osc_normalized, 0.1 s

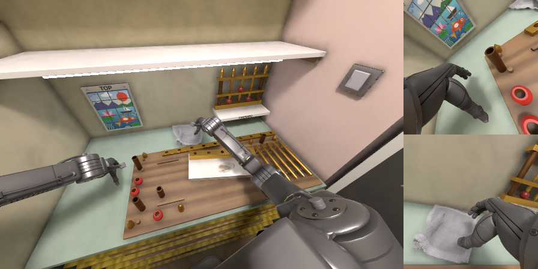R 668 -284 108, 43 28 -86, 80 -56 22, 55, tips 12 6 104, 20 73 105, 5 73 105, -8 34 56, -18 33 50. L 581 140 79, 0 0 -100, -100 0 0, 81, tips 13 11 103, 20 -89 104, 5 -90 105, -8 -34 56, -18 -33 50. Base. Camera 129 -39 593, 66 -34 -67, -46 -89 0

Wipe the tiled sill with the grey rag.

[0.071, 0.011, -0.052, 0.014, 0.077, -0.057, -0.36, 0.000, 0.000, 0.000, 0.000, 0.000, 0.000, 0.000, 0.000, 0.000, 0.000, 0.000, 0.000, 0.000, 0.000, 0.000, 0.000, 0.002, 0.000, 0.000, 0.000, 0.000, -1.00, 0.000, 0.000, 0.000, 0.000, 0.000, 0.000, 0.000, 0.000, 0.000, 0.000, 0.000, 0.000, 0.000, 0.000, 0.000, 0.000, 0.000, 0.000]
